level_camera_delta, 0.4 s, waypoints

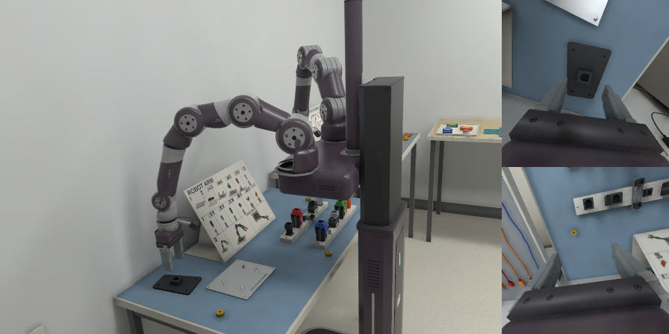R 199 539 1847, 0 100 0, -50 0 -87, 94. L -310 672 1225, 1 100 0, -32 0 -95, 66. Base. Camera 762, -2 29 96, 100 8 0

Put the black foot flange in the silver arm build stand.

R500500500500500500500 L498568502 B500500500
